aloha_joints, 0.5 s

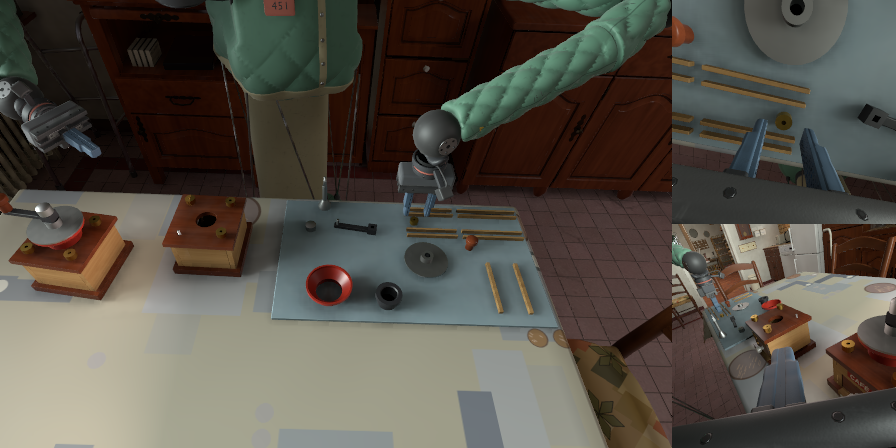R joints 80 131 -118 139 -5 33 60, 324 -470 183, 70 68 -22, 70 -72 0, 0. L joints 96 51 -120 133 74 -69 -112, 522 183 55, 0 0 -100, -27 -96 0, 36. Torso joints 642. Base. Camera 1078 -175 716, -63 19 -75, 26 97 3
[1.671, 0.889, -2.087, 2.327, 1.300, -1.211, -1.946, 0.33, 1.405, 2.294, -2.052, 2.434, -0.082, 0.577, 1.041, 0.00, 0.642, 0.000, 0.000, 0.000]

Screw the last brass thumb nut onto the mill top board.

[1.643, 0.886, -2.096, 2.311, 1.272, -1.195, -1.951, 0.33, 1.404, 2.294, -2.052, 2.435, -0.083, 0.576, 1.041, 0.00, 0.642, 0.000, 0.000, 0.000]
